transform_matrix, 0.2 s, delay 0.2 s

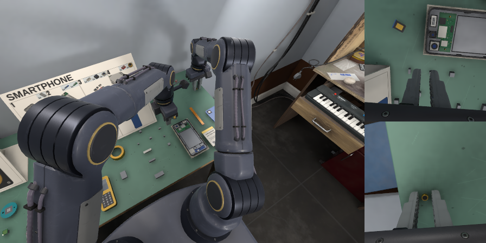R 573 -432 14, 0 0 -100, 0 100 0, 18. L 411 -183 86, 0 -2 -100, -100 0 0, 12. Base. Camera 36 -38 638, 50 -29 -82, -50 -87 0
right matrix: -1.000 -0.005 0.004 0.573 -0.005 1.000 0.001 -0.432 -0.004 0.001 -1.000 0.014; gripper: 0.018
left matrix: 0.002 -1.000 0.000 0.411 -1.000 -0.002 -0.017 -0.183 0.017 0.000 -1.000 0.086; gripper: 0.012
base: 0.000 0.000 0.000

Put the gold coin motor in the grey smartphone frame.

right matrix: -1.000 -0.005 0.003 0.573 -0.005 1.000 0.001 -0.432 -0.003 0.001 -1.000 0.014
left matrix: 0.002 -1.000 -0.001 0.422 -1.000 -0.002 -0.014 -0.074 0.014 0.001 -1.000 0.087
